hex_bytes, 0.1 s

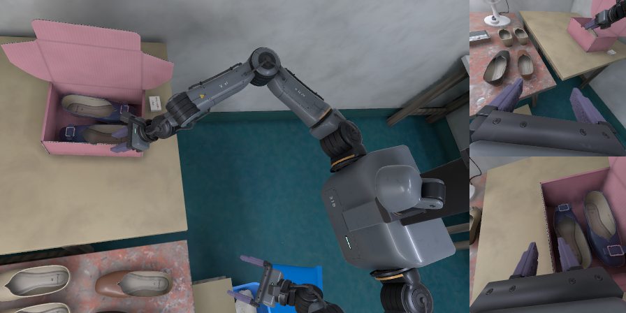R -114 1036 434, -70 71 -4, -6 0 100, 41. L 280 989 30, -78 54 31, 37 0 93, 94. Base. Camera 1173, 24 90 37, 97 -26 0

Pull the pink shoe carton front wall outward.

7FA8048548008008008FF800800800800800800000800800800
